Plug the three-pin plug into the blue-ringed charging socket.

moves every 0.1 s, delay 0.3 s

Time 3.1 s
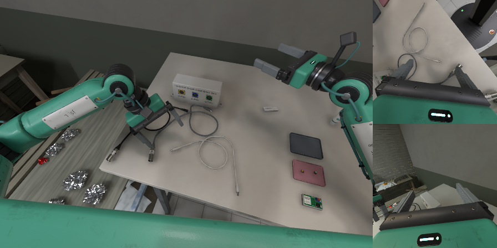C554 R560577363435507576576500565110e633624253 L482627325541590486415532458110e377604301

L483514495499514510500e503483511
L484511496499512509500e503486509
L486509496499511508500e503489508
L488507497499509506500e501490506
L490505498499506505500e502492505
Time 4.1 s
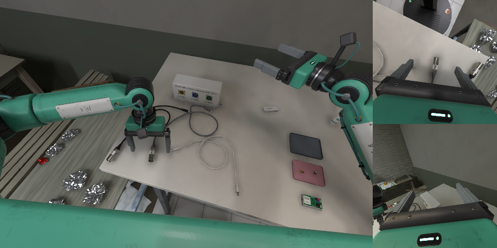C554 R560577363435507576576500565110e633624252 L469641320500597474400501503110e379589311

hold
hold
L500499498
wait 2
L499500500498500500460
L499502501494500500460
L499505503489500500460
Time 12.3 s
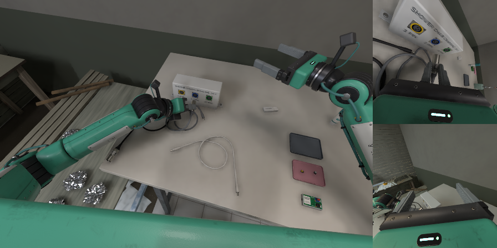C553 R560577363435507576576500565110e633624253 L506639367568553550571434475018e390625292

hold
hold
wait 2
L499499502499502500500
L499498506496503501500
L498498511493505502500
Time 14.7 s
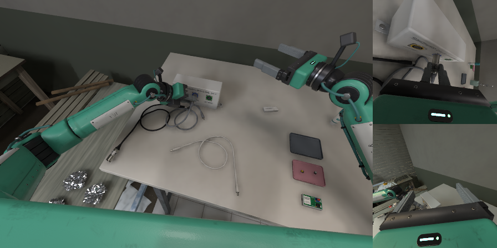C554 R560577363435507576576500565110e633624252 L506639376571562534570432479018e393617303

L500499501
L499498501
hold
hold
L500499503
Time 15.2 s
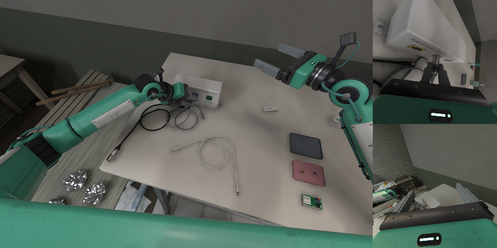C554 R560577363435507576576500565110e633624253 L507639377571562534570432479018e394617304

L501499506
L502499509
L502499510
L503500510
L503500511
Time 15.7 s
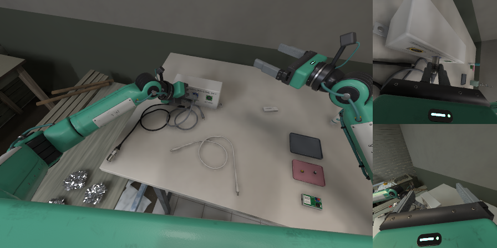C553 R560577363435507576576500565110e633624253 L507639378571562533570432479018e395617305

hold
L502500508
L501500504
L500500501
L500500498
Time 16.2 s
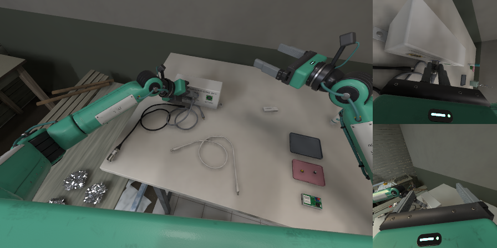C553 R560577364435507576576500565110e633624253 L508639381571563532570432479018e397617307

L499500496e497499499
hold
hold
L500500498500501500529
R500499498 L500500500
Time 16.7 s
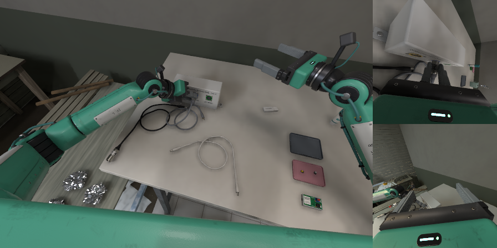C554 R560577363435507576576500565110e633624252 L507639380571562534570432479018e396617305

L500499501500500500500
hold
R499499499
hold
hold
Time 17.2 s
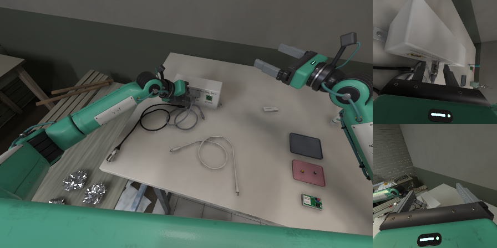C554 R560577363435507576576500565110e633624252 L508639380571562534570432479047e396616306

hold
L497497497
L495495495
L490492492
L486488489
L480483483
L476479478
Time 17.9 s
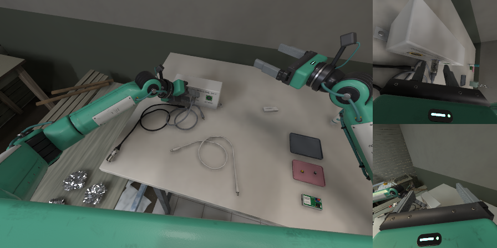C554 R560577363435507576576500565110e633624252 L507638380571562534570432479047e395616305

L473475474
L473475473
L476477475
L480480479
L486486485
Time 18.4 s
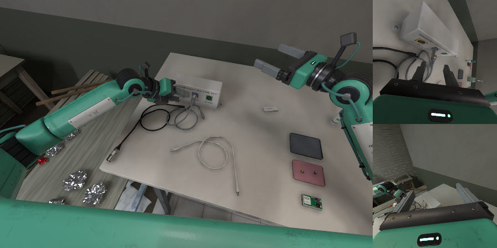C554 R560577363435507576576500565110e633624252 L496629371571562534570432479047e383612300

L491491491
L496496495
hold
hold
hold
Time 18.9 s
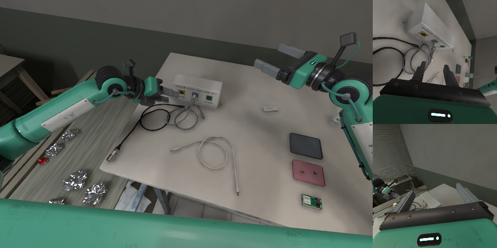C553 R560577363435507576576500565110e633624252 L487620361571562534570432479047e372607294

hold
hold
hold
hold
hold
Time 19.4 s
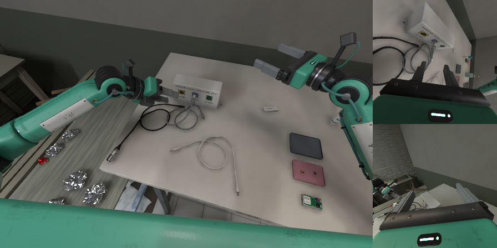C554 R560577363435507576576500565110e633624252 L487620361571562534570432479047e372607293

hold
hold
hold
hold
hold
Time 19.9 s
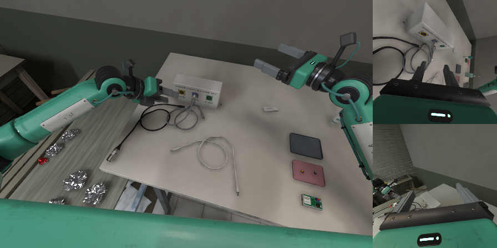C554 R560577363435507576576500565110e633624252 L487620361571562534570432479047e372607293

done
